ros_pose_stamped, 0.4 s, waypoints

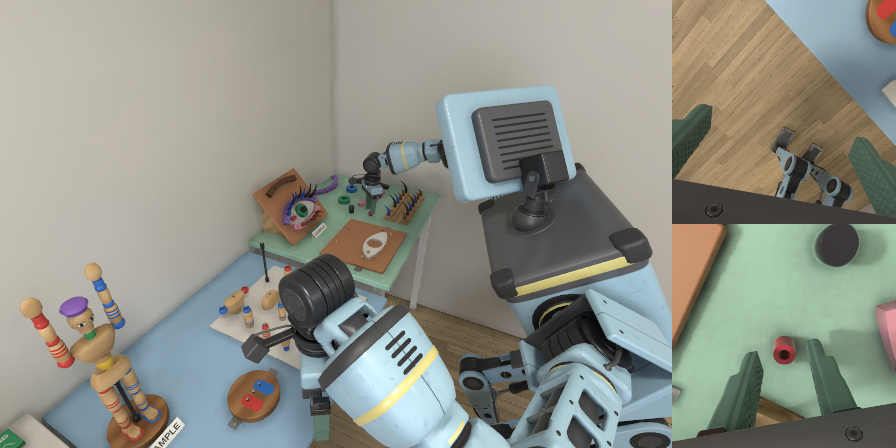R 587 -560 774, 0 0 -100, 55 -84 1, 36. L 501 427 997, 1 0 -100, 34 -94 0, 110. Base. Camera 393 722 1492, 22 -82 -53, -97 -26 -1
right_pose: {position: {x: 0.5874, y: -0.5596, z: 0.7738}, orientation: {x: 0.959, y: 0.285, z: 0.001, w: 0.003}}
right_gripper: {position: 0.0361}
left_pose: {position: {x: 0.5007, y: 0.4270, z: 0.9974}, orientation: {x: 0.985, y: 0.172, z: 0.007, w: 0.000}}
left_gripper: {position: 0.1100}
base: {forward: 0.0000, left: 0.0000, turn_left: 0.000}

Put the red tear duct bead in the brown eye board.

right_pose: {position: {x: 0.5876, y: -0.5601, z: 0.7589}, orientation: {x: 0.959, y: 0.283, z: 0.001, w: 0.003}}
right_gripper: {position: 0.0000}
left_pose: {position: {x: 0.5004, y: 0.4272, z: 0.9974}, orientation: {x: 0.985, y: 0.172, z: 0.007, w: 0.000}}
